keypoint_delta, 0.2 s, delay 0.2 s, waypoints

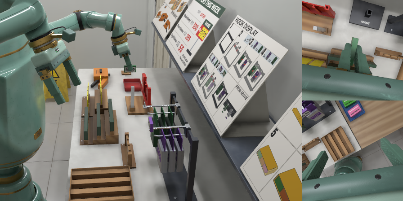R -202 402 885, 42 91 -6, -16 0 -99, 110. L -69 563 1501, 34 94 5, 15 0 -99, 10. Base. Camera 856, 2 43 90, 100 -4 0

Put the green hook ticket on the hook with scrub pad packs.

R501501500499500499499498499 L510490452492500480508500472 B500499500
